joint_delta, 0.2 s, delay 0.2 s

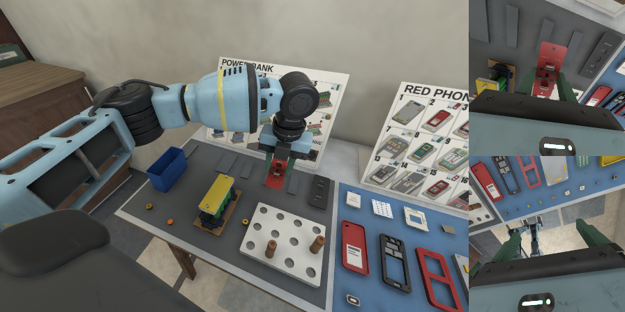R joints 137 70 -79 127 -68 107 -119, 371 -313 229, 0 0 -100, 0 -100 0, 110. L joints 118 23 -84 85 87 -95 71, 561 99 94, 1 1 -100, 15 -99 -1, 41. Torso joints 361. Base. Head 28 43. Camera 203 39 465, 64 34 -68, 47 -88 0

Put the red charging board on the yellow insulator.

L493656528700527474517492 B500500500
